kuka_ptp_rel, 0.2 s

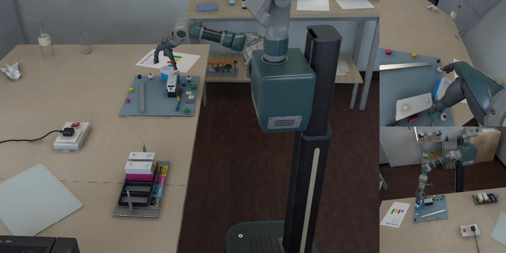R joints -24 69 40 97 51 -74 34, 427 -609 878, 1 0 -100, 76 -65 1, 96, tips 15 -12 123, 23 106 124, 7 106 125, -10 40 66, -22 39 59. Torso joints 603. Base. Camera 315 1190 1768, 1 -82 -57, -100 2 -5

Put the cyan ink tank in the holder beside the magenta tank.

PTP_REL {A1 -0.02, A2 0.02, A3 0.05, A4 0.32, A5 -0.13, A6 -0.21, A7 0.23}
GRIP(95.6)
SET_base({forward 0.0, left -6.3, turn_left -0.91})
